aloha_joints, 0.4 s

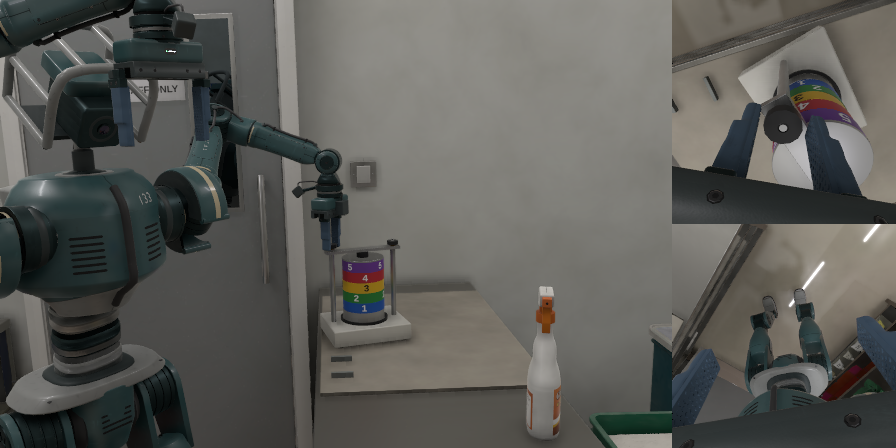R joints 156 8 -129 62 -24 106 -140, 408 -84 572, 0 0 -100, 0 -100 0, 110. L joints 46 144 -72 111 119 -69 159, 112 593 261, 0 0 -100, -19 98 0, 37. Torso joints 488. Base. Camera 1139 -602 601, -63 75 -18, 77 64 -3
[0.808, 2.505, -1.262, 1.944, 2.082, -1.204, 2.768, 0.34, 2.727, 0.145, -2.253, 1.091, -0.426, 1.859, -2.445, 1.00, 0.488, 0.000, 0.000, 0.000]

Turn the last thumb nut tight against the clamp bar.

[0.814, 2.509, -1.265, 1.950, 2.076, -1.199, 2.763, 0.22, 2.727, 0.144, -2.253, 1.090, -0.426, 1.859, -2.444, 1.00, 0.488, 0.000, 0.000, 0.000]
